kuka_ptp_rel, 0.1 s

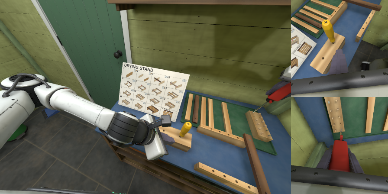R joints 96 58 -93 42 -97 74 -158, 585 -650 997, 28 -21 -94, 61 80 0, 42. L joints 83 26 -99 133 -132 56 48, 318 -84 937, 22 -59 -77, -94 -34 0, 0. Torso joints 382. Base. Head 5 45. Camera 151 7 1353, 70 6 -71, 9 -100 0

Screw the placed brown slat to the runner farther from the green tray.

R: PTP_REL {A1 0.89, A2 -0.10, A3 0.09, A4 -0.02, A5 -0.30, A6 0.91, A7 -0.07}
R: GRIP(31.8)
L: PTP_REL {A1 -0.01, A2 0.05, A3 0.00, A4 0.05, A5 -0.03, A6 0.00, A7 0.01}
L: GRIP(0.2)
